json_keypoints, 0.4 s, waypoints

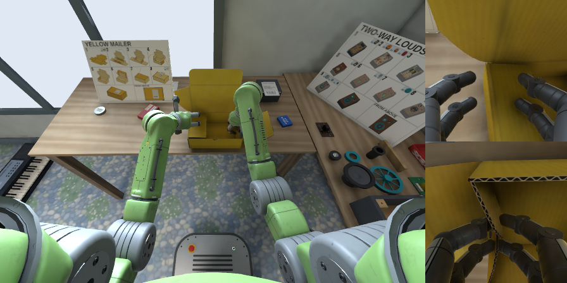R 588 -112 50, 26 0 -97, -1 100 0, 0, tips 18 -4 144, 18 11 146, -18 6 146, -18 -8 146. L 607 103 102, 73 -23 -65, -17 -97 15, 49, tips 18 33 147, 18 -32 146, -18 -33 147, -18 32 147. Base. Head 0 55. Camera 104 0 643, 57 0 -82, 0 -100 0
{"right": {"points": [556.6, -112.3, 165.5, 587.9, -122.0, 49.6, 587.8, -102.1, 49.6], "thumb": [18.1, -3.6, 143.7], "index": [18.4, 11.0, 145.6], "middle": [-18.4, 6.0, 145.7], "ring": [-18.4, -7.8, 146.0]}, "left": {"points": [519.4, 130.6, 179.9, 600.6, 69.5, 107.2, 612.5, 137.1, 96.8], "thumb": [18.2, 33.0, 146.6], "index": [18.4, -32.4, 146.4], "middle": [-18.4, -32.6, 146.7], "ring": [-18.4, 32.5, 146.8]}, "base": [0.0, 0.0, 0.000], "head": [0.002, 0.961]}

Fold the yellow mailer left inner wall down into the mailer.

{"right": {"points": [556.9, -111.8, 164.5, 588.1, -121.5, 48.6, 587.9, -101.5, 48.7], "thumb": [18.4, 5.9, 138.6], "index": [18.4, 2.6, 142.7], "middle": [-18.4, -10.1, 137.4], "ring": [-18.4, 9.7, 137.6]}, "left": {"points": [520.2, 129.8, 175.8, 602.1, 70.3, 102.7, 613.3, 137.3, 93.0], "thumb": [18.2, 31.4, 146.6], "index": [18.4, -31.0, 146.4], "middle": [-18.4, -31.2, 146.7], "ring": [-18.4, 33.1, 146.8]}, "base": [0.1, 0.0, 0.000]}
